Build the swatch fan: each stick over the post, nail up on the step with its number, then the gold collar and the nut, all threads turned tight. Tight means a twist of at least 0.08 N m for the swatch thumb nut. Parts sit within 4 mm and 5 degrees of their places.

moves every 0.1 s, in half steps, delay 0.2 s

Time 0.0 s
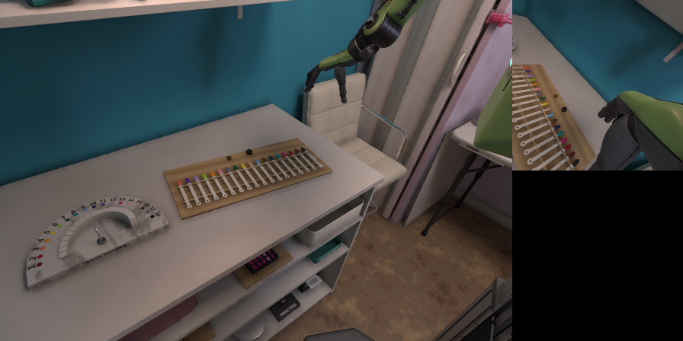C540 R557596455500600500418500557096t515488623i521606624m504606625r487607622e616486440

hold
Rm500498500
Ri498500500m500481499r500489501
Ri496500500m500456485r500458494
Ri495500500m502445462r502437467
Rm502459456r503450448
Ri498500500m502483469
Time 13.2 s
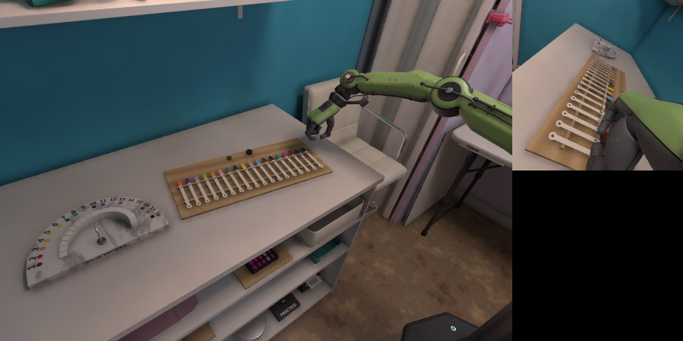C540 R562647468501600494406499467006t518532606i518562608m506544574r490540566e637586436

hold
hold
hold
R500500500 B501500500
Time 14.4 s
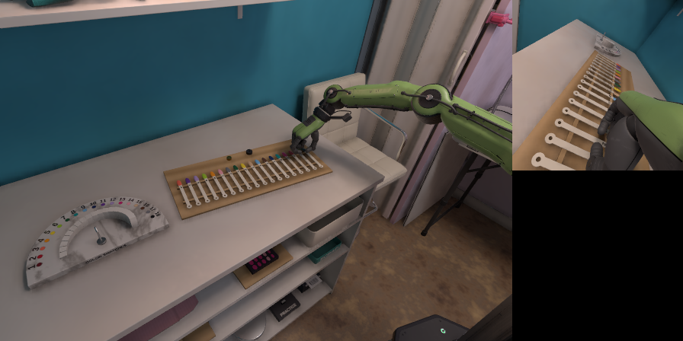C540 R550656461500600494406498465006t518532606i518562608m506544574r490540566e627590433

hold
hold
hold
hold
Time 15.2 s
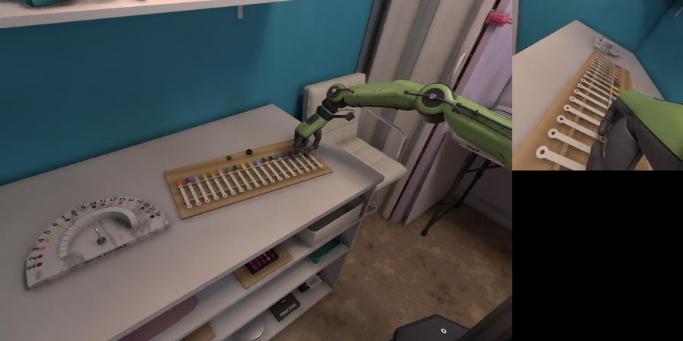C540 R551656462500600494406498465006t518532606i518562608m506544574r490540566e628590434

R499524498505500502500
R500518500
R500512500501502502500
R500506500
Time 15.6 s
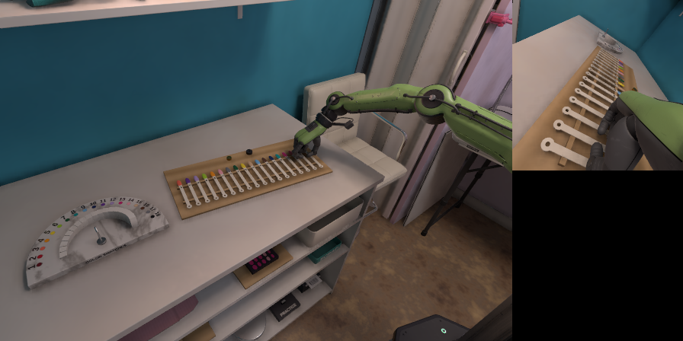C540 R551663462499600498406498465006t518532606i518562608m506544574r490540566e628591434

hold
hold
R500502500
R502504499
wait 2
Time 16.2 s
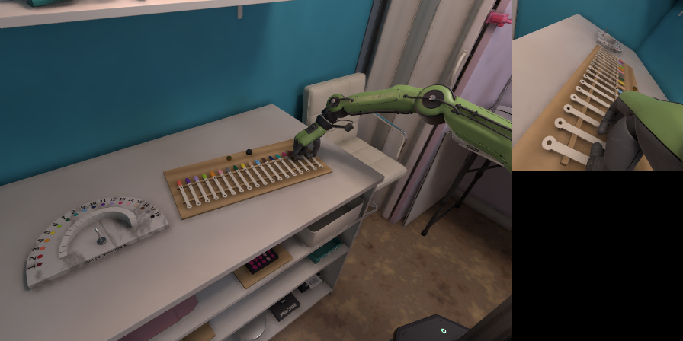C540 R551664462498600498406497466006t518532606i518562607m506544574r490540566e629591435

hold
hold
hold
Rt500499501
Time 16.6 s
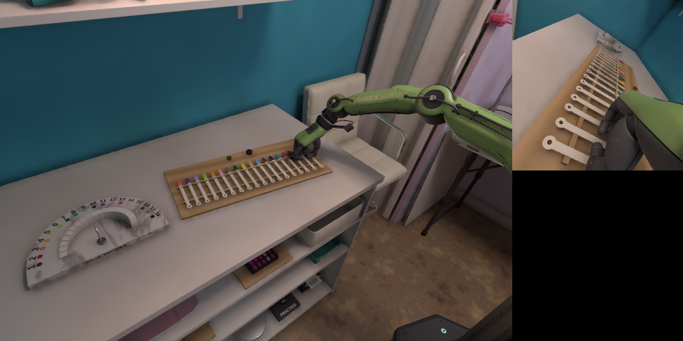C540 R551664462498600498406497465006t517532606i518562608m506544574r490540566e629592435

hold
R500504500500502500500
Rt500496501i500502500
R500504500
Rt500493502i500503500
Rt500494501
R502502499t500494501
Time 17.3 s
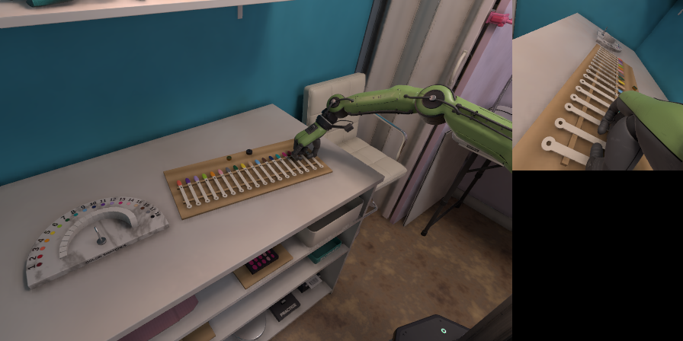C540 R551664462498600498406497466008t518530606i518564608m506544574r490540566e629591435

R500500500
R500496500500498500500
R502494499t500499500
R502492499500498500500t500504500i500498500
